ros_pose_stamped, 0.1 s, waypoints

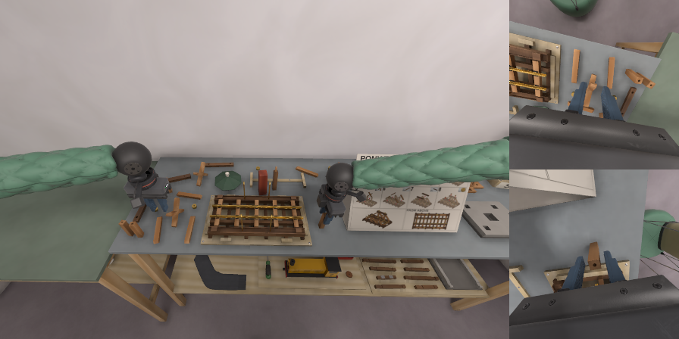R 575 -248 952, 0 0 -100, -100 -9 0, 36. L 529 326 1051, 0 0 -100, 0 100 0, 28. Base. Head 1 43. Camera 145 3 1592, 73 2 -69, 3 -100 0
right_pose: {position: {x: 0.5752, y: -0.2482, z: 0.9520}, orientation: {x: 0.738, y: -0.675, z: 0.000, w: 0.001}}
right_gripper: {position: 0.0363}
left_pose: {position: {x: 0.5293, y: 0.3256, z: 1.0507}, orientation: {x: -0.002, y: 1.000, z: 0.000, w: 0.000}}
left_gripper: {position: 0.0280}
base: {forward: 0.0000, left: 0.0000, turn_left: 0.000}
head: {pan: 0.025, tilt: 0.750}

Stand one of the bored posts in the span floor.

right_pose: {position: {x: 0.5756, y: -0.2476, z: 0.9491}, orientation: {x: 0.737, y: -0.676, z: 0.000, w: 0.000}}
left_pose: {position: {x: 0.5290, y: 0.3254, z: 1.0511}, orientation: {x: -0.002, y: 1.000, z: 0.000, w: 0.001}}
head: {pan: 0.023, tilt: 0.749}
